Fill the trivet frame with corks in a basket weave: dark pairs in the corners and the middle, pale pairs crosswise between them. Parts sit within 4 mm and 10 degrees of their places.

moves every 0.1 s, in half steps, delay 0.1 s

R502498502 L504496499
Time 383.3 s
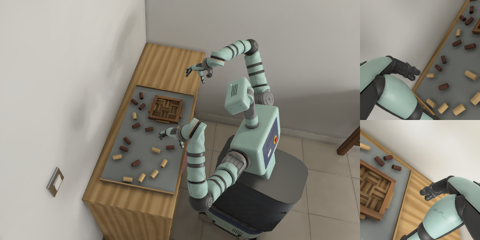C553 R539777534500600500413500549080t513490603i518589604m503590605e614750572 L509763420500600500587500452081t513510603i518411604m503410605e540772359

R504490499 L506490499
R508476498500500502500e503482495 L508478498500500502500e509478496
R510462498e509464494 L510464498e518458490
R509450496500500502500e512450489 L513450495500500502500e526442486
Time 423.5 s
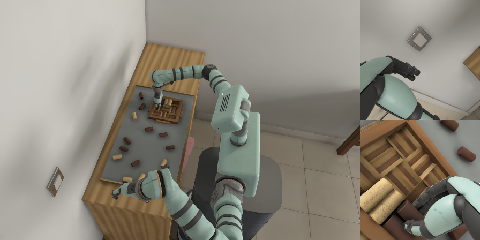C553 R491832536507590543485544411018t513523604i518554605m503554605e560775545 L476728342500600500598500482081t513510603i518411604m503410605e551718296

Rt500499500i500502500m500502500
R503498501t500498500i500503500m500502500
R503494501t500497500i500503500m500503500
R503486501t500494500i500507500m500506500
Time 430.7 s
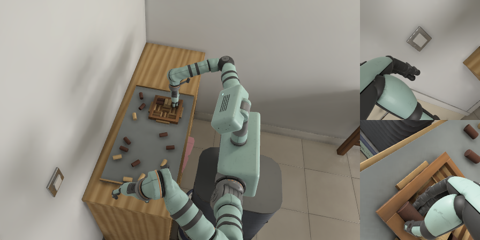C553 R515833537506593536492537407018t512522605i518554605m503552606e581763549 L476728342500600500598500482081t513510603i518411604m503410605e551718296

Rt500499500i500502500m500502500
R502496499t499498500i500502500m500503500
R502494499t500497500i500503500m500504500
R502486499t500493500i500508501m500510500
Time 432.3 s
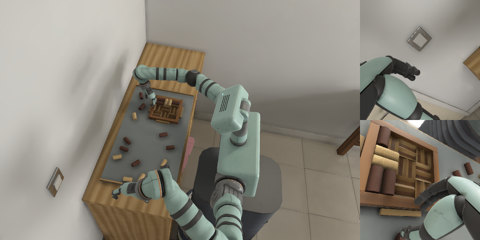C553 R473825531483597516571524433038t512514605i518565606m503565606e537776533 L476728342500600500598500482081t513510603i518411604m503410605e551718296

R460520492499472498500
R484510497500486500500
hold
R504498501
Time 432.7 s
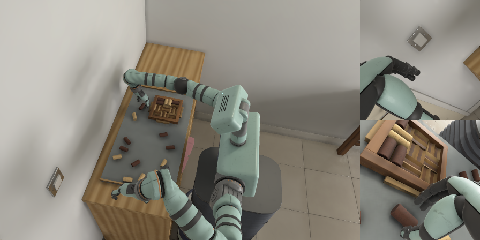C553 R465829529482598511582522448038t512514605i518565606m503565606e522776518 L476728342500600500598500482081t513510603i518411604m503410605e551718296

hold
hold
hold
R504514499t500507500i500494500m500494500
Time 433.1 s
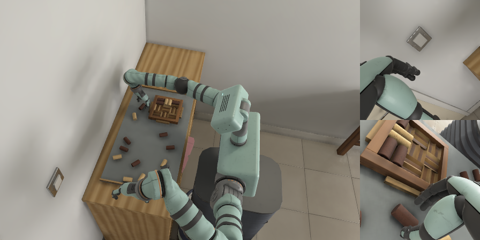C553 R465829529481598512582522447038t512514605i518565606m503565606e523777518 L476728342500600500598500482081t513510603i518411604m503410605e551718296

R504530499
R504528499t500506500i500494500m500494500
R504520499t500506500i500494500m500494500
R504508499501498502500t500505500i500494500m500494500
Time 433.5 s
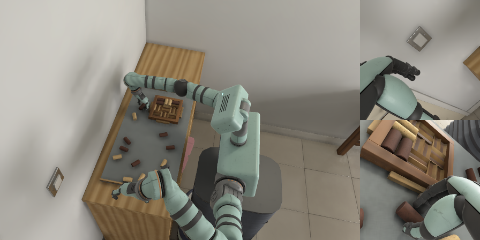C553 R465835529481598512582522447025t513520605i518559606m503559606e522779517 L476728342500600500598500482081t513510603i518411604m503410605e551718296

Rt500505500i500494500m500494500
R504496499t500501500m500494500
Rt500505498i500497499m500499499
Rt501510497i500495498m500499498
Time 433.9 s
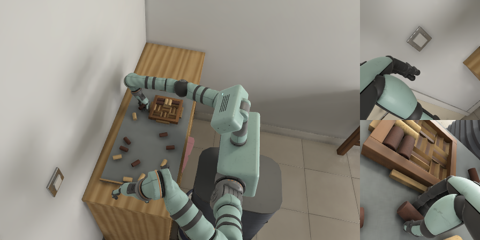C553 R465836529480597512582523448019t513522605i518554606m503553606e522780517 L476728342500600500598500482081t513510603i518411604m503410605e551718296

R502494499t501512496
R502482499t501511498m500497499
R506468498500502500500t501509498i499494498
R512454498500506500500
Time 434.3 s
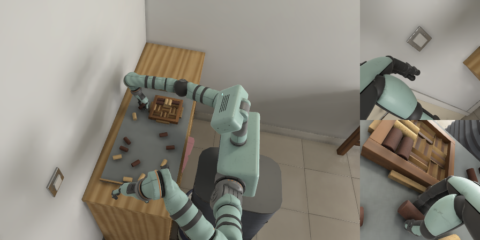C553 R465833529480597512582523448017t513524605i518554606m503555605e522779517 L476728342500600500598500482081t513510603i518411604m503410605e551718296

R521444501503512501500
R549454501503532503500
R575472499504550505500
R594486499506562506500
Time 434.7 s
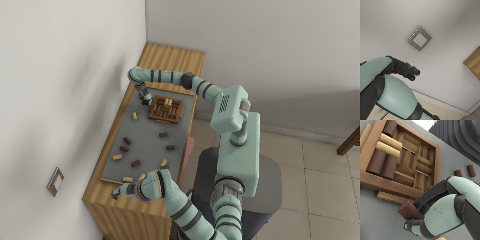C553 R472824529481597518571526435017t513524605i517554605m503554605e531776528 L476728342500600500598500482081t513510603i518411604m503410605e551718296

R604494498508572506500
R606498497508574504500
R604502496508574504500
R600508497509572501500
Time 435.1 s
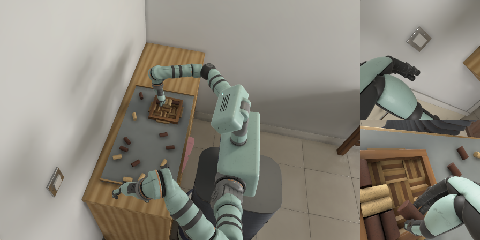C553 R495823530490594533527535410017t513524605i517554605m503554605e558774544 L476728342500600500598500482081t513510603i518411604m503410605e551718296

R592512500508566499500
R567514499506550500500e563460507
R542512499504532499500e539476502
R521506500e517490501
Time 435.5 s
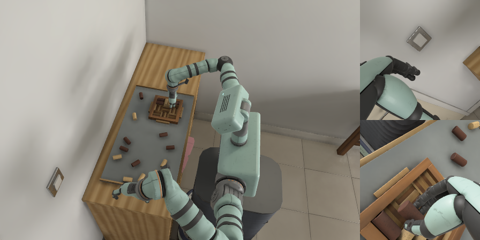C553 R512826530505591540486541410017t513524605i517554605m503554605e579763549 L476728342500600500598500482081t513510603i518411604m503410605e550718296

R506500500500504500500t500509498e506502500
Re500504500
hold
hold
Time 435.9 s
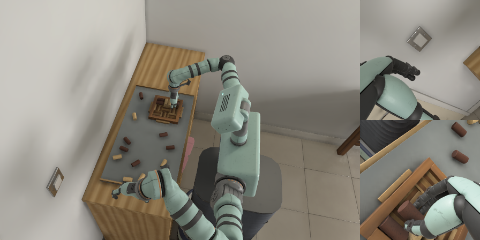C553 R514827530507591540483541410017t513524605i517554605m503554605e581761549 L476728342500600500598500482081t513510603i518411604m503410605e551717296

R503504501504496499500
R504514505506494500500
R504516505504496501500
R503516503
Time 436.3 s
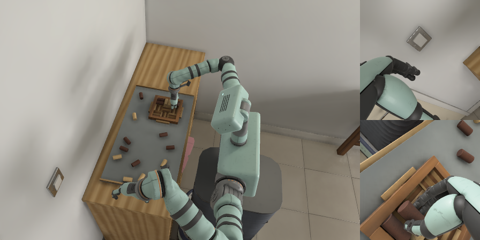C553 R514829531506590543485543411017t512524605i517554605m503554605e581763549 L476728342500600500598500482081t513510603i518411604m503410605e551718296

R503512503503500501500
R503506501
hold
R502498499
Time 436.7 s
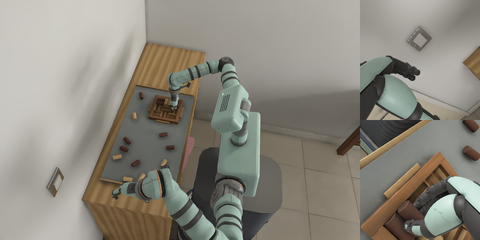C553 R514832531506590544485544412017t512524605i517554605m503554605e581764549 L476728342500600500598500482081t513510603i518411604m503410605e551718296

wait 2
R502498499t500505499i500497500m500498500
R502500499t499500500i500499500m500499500
Rt500499500i500501500m500501500
Rt500499500i500502500m500502500
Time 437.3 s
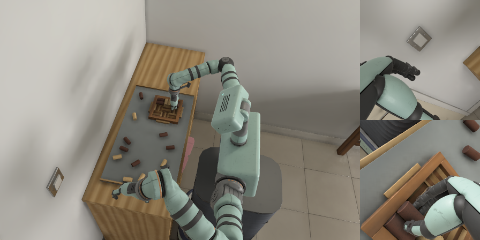C553 R514832531506590544485544412019t512522605i517554606m503555606e581765549 L476728342500600500598500482081t513510603i518411604m503410605e551718296

R502496499t500499500i500503500m500503500
R502494499t500498500i500504500m500503500
R502486499t500492500i500509500m500508500
R501476497i500508500m500508500
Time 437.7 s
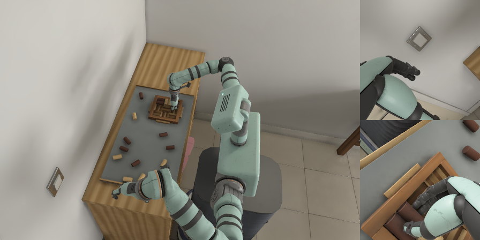C553 R514832531506590544485544412024t512520605i517558605m503558606e581764549 L476728342500600500598500482081t513510603i518411604m503410605e550718296

R499466492498498501500
R492460482497496499500
R477468455494490500500
R464478428490482501500
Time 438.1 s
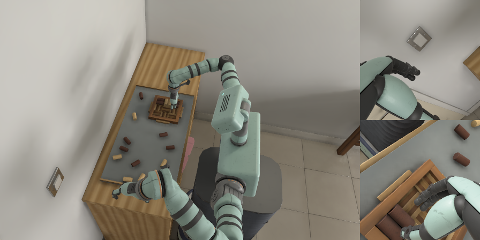C553 R513825528505590543488543411038t512514605i517565605m503565606e580761549 L476728342500600500598500482081t513510603i518411604m503410605e551718296

R452488410488478502500
R446494400485476501500
R445496394485474501500
R445496394485474501500
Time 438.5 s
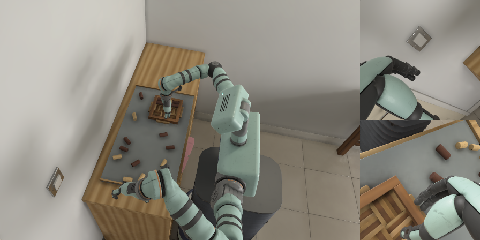C553 R502823507498594534504534406038t512514605i517565605m503565606e566772547 L476728342500600500598500482081t513510603i518411604m503410605e551718296

R447496395485476499500
R447498395485476499500
R445498396485474499500
R446496398485474499500
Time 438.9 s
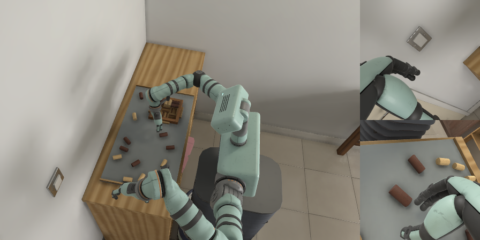C553 R489823483495597523523523406038t512514605i517565605m503565606e545781537 L476728342500600500598500482081t513510603i518411604m503410605e551718296

R445496396484476497500
R445498396486476496500e419522411
R444498398486476496500
R444500398486476496500
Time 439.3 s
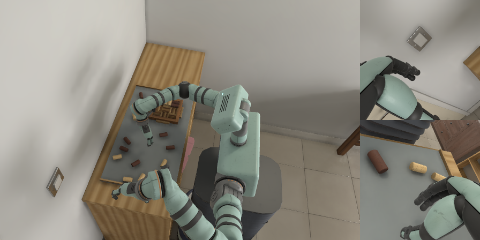C553 R477823458496599511542512410038t512514605i517565605m503565606e526785519 L476728342500600500598500482081t513510603i518411604m503410605e551718296

R447512402486476496500
R451522408488478495500
R463522432491484497500
R478520459494490500500
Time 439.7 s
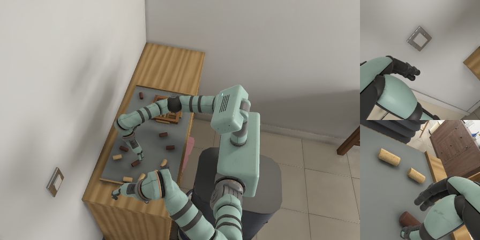C553 R466826436500600502558502419038t512514605i517565605m503565606e513785494 L476728342500600500598500482081t513510603i518411604m503410605e551718296

R491510484496496501500
hold
hold
hold
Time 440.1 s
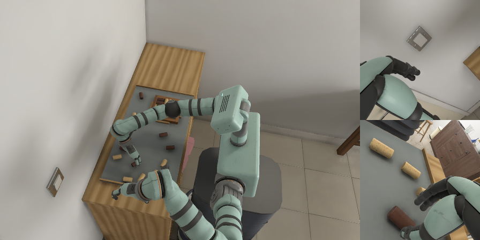C553 R464829432500600500561500421038t512514605i517565605m503565606e510785485 L476728342500600500598500482081t513510603i518411604m503410605e551718296

hold
R503498501
R503498503
R504498505
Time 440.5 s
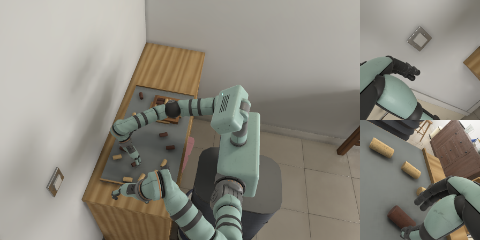C553 R464829432500600500561500420038t512514605i517565605m503565606e510785485 L476728342500600500598500482081t513510603i518411604m503410605e551718296

hold
hold
hold
R504514501t501507500i500497500m500496500
R506528500500498500500t501509500i500495500m500494500
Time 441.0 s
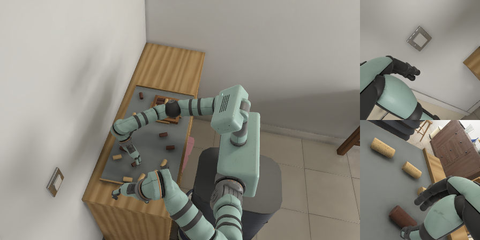C553 R464829433500600500560500420038t512514605i517565605m503565606e511785485 L476728342500600500598500482081t513510603i518411604m503410605e551718296

R504526501i500495500m500494500
R504518501t500507500i500495500m500494500
R504508501t500506500i500494500m500494500
Rt500506500i500494500m500494500
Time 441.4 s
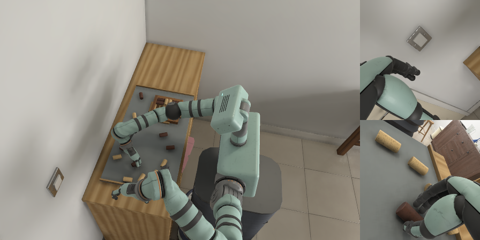C553 R465835433500600500561500421023t513523605i517559605m503558606e511788484 L476728342500600500598500482081t513510603i518411604m503410605e551718296

Rt500501499i500494500m500498499
Rt500505498i500498499m501498499
Rt500510497i500496499m501497499
R503496503t501512497i500496498m500497499
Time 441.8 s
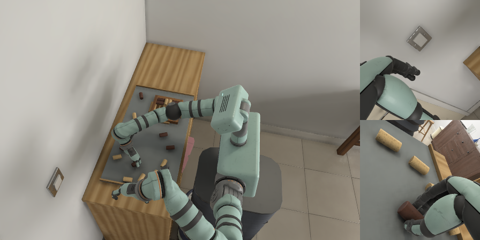C553 R465835433500600500561500421019t513524605i517555606m503555606e511788484 L476728342500600500598500482081t513510603i518411604m503410605e551718296

R503484503
R503468503t501510497m500496498
R507454508500502500500
R515446520497506499500t500509498
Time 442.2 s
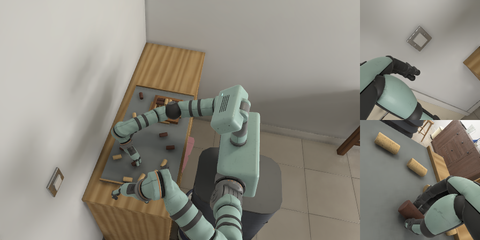C553 R465832433500600500561500421017t513526605i518556605m503556606e511787485 L476728342500600500598500482081t513510603i518411604m503410605e551718296

R531454551494516496500
R549472581489524493500
R562486602487530492500
R570496612485534492500
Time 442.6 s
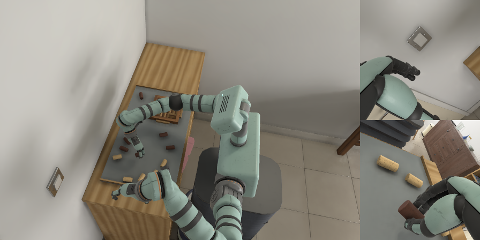C553 R471823443502600496552495415017t513526605i518556605m503556605e516787502 L476729342500600500598500482081t513510603i518411604m503410605e551718296

R573500615485534492500
R573500615485534492500
R571498616484536495500
R571500616484536495500
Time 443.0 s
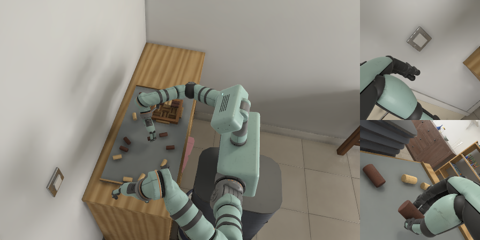C553 R485823468504599484527483405017t513526605i518556605m503556605e539792528 L476728342500600500598500482081t513510603i518411604m503410605e551718296

R573502615484534497500
R572502613485534499500
R569508610483534499500
R565514603485530499500
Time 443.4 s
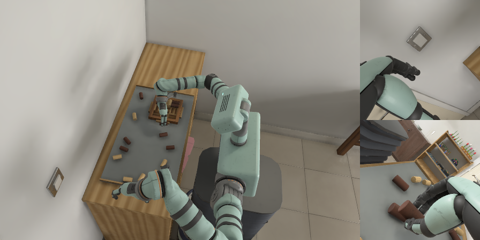C553 R500823494499596471501471404017t513526605i518556605m503556605e568789543 L476728342500600500598500482081t513510603i518411604m503410605e551718296

R550516576489524499500
R531514549494516500500
R514508525
hold
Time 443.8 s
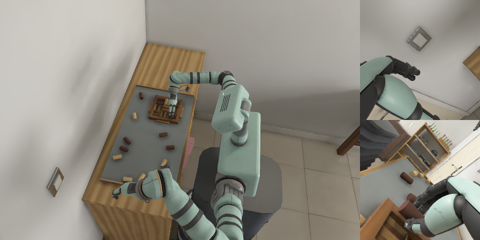C553 R510826511493593463483462409017t513526605i518556605m503556605e586787545 L476728342500600500598500482081t513510603i518411604m503410605e551718296

hold
hold
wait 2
R501496497
hold
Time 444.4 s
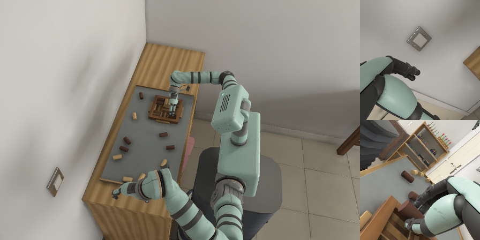C553 R511827512493593463483462409017t513526605i518556605m503556605e586787545 L476728342500600500598500482081t513510603i518411604m503410605e550718296

hold
hold
R501506496501498502500
R500516494501496504500t501509497
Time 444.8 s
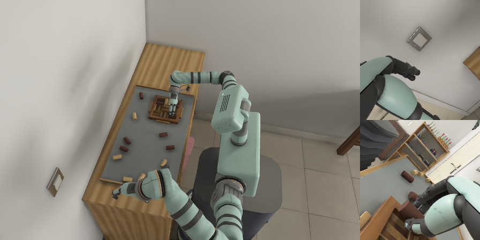C553 R510827511493593463483463409017t513526605i518556605m503556605e586787545 L476728342500600500598500482081t513510603i518411604m503410605e550718296

R501518496
R503518497501498502500
R503514497
R503508497
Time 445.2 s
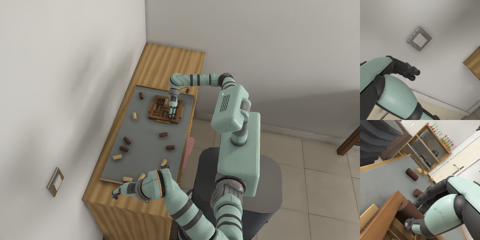C553 R510832511492593463486462408017t513526605i518556605m503556605e586790544 L476728342500600500598500482081t513510603i518411604m503410605e551718296

hold
R502498499
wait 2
R502498499t500505499i500497500m500498500
R502500499t500499500i500499500m500499500
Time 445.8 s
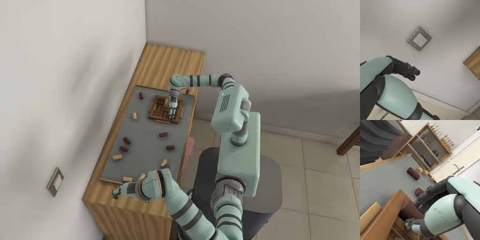C553 R510833510492593463486463408017t513526604i518556605m503556605e586791544 L476728342500600500598500482081t513510603i518411604m503410605e551718296

Ri500501500m500501500
Rt500499500i500502500m500502500
R502498499t500499500i500503500m500503500
R502494499t500498500i500503500m500504500
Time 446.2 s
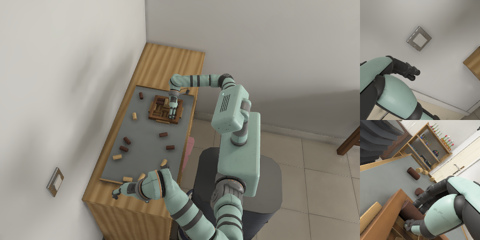C553 R510833510492593463486462408021t513524605i518558605m503557605e586791544 L476728342500600500598500482081t513510603i518411604m503410605e550718296

R501484497t500490500i500508500m500509500
R501474497m500507500
R499464490502496499500i500504500
R492458475508490498500m500501500
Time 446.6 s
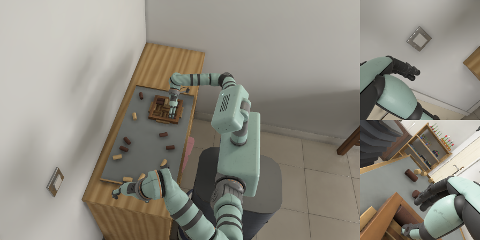C553 R510829510493593464486463408036t513516605i518565606m503565605e586789544 L476728342500600500598500482081t513510603i518411604m503410605e551718296

R478466444520478498500
R465480411530466496500
R457500392535460499500
R457516388537458503500
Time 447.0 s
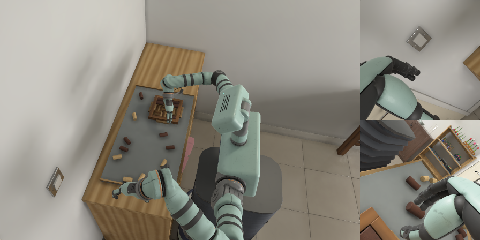C553 R505824496500598480505480402039t513514605i518565606m503565605e574786545 L476728342500600500598500482081t513510603i518411604m503410605e551717296

R469520411530468503500
R482516445520480504500
R494508475508490504500
R500500494
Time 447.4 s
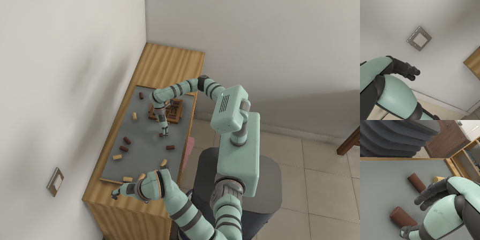C553 R499829480500600500526500404039t513514605i518565606m503565605e553790538 L476728342500600500598500482081t513510603i518411604m503410605e550718296

hold
hold
hold
hold
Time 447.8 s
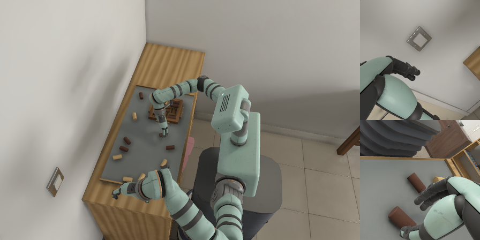C553 R499829479500600500527500404039t513514605i518565606m503565605e552790537 L476728342500600500598500482081t513510603i518411604m503410605e551718296

R502514499t500506500i500495500m500495500
R504530501
R504528501500498500500t499506500i500494500m500495500
R503518501t499505500i500494500m500495500
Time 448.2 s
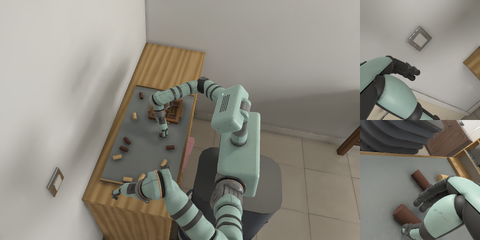C553 R499833479500600500527500404030t513518605i518561606m503561605e553792536 L476728342500600500598500482081t513510603i518411604m503410605e551718296

R502508499t500505500i500494500m500495500
Rt500505500i500494500m500495500
R502498499t500505500i500494500m500495500
Rt500500499i500499500m500495500
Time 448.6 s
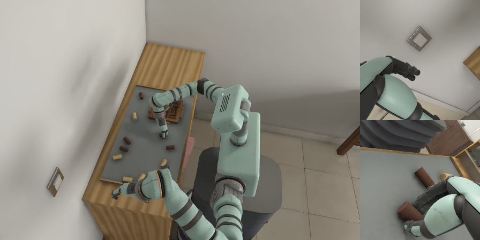C553 R499835479500600500527500404019t513523605i518555606m503555605e553794536 L476728342500600500598500482081t513510603i518411604m503410605e551718296

Rt500503499i500497499m500499499
R501496502t501508498i500495498m500499499
R501484502t501512497i500494498m500499499e497500499
R503470501
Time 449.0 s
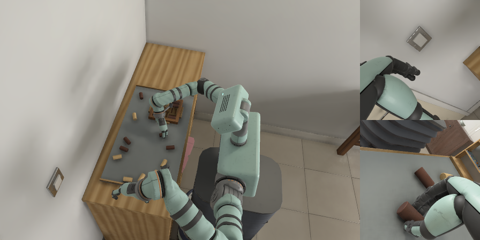C553 R499835479500600500527500404018t513523605i518553605m503554605e553794536 L476728342500600500598500482081t513510603i518411604m503410605e551718296

R506454506498504501500t501510497m500498499
R508444518496508499500t501509498i499494498m500497499
R517456547486516496500i499493498
R528472575478524497500
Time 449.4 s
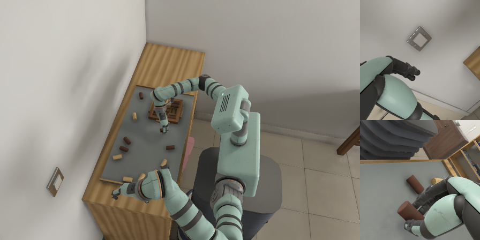C553 R500825483500600497523497403017t513524604i518554605m503555605e554789538 L476728342500600500598500482081t513510603i518411604m503410605e551718296

R535488594473532496500
R540500605470536497500
R540508605471534501500
R537514595473532502500
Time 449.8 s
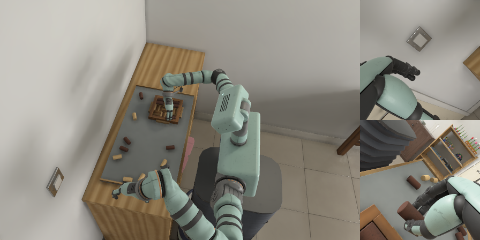C553 R507823503499597475498475403017t513524605i518554605m503554605e574784545 L476728342500600500598500482081t513510603i518411604m503410605e551718296

R527516571482524502500
R518514543488516502500e527522493
R509508520e513520494
R504502505e501510497
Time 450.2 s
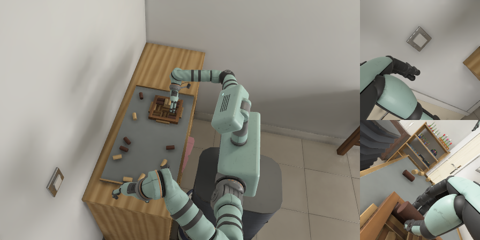C553 R511827517493593463483462409017t513524605i518554605m503554605e586785546 L476728342500600500598500482081t513510603i518411604m503410605e551718296

hold
hold
R501504496496502501500
R500514494495502504500
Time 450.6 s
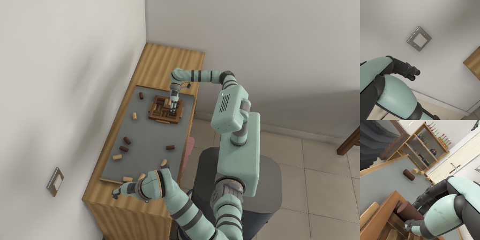C553 R511827517493593463483462409017t513524605i518554605m503554605e587787545 L476728342500600500598500482081t513510603i518411604m503410605e550718296

R502516493497502503500
R503514495
R501510496498500501500
R501506496
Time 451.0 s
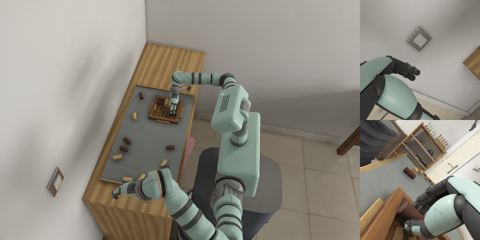C553 R511831516491591460483459410017t513524605i518554605m503554605e587790544 L476728342500600500598500482081t513510603i518411604m503410605e550718296

R501502497
hold
hold
R502498499t500507498i500495499m500498499
Rt500502500i500498500m500499500
